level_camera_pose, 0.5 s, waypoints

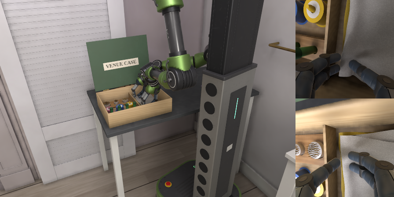R -96 666 1324, -38 92 6, 84 31 45, 14, tips 0 -16 146, 12 15 147, -12 15 147. L -29 664 1180, -34 94 -3, 85 32 43, 14, tips 0 16 145, 12 -15 146, -12 -15 147. Base. Camera 715, -2 46 89, 100 4 0
R476666581462592506584531545014t500500500i500500500m500500500 L493666545466594497585532543014t500500500i500500500m500500500 B500500500

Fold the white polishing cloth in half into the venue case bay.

R483666581483598507590512542014i500499499 L499666546485599502590513542014
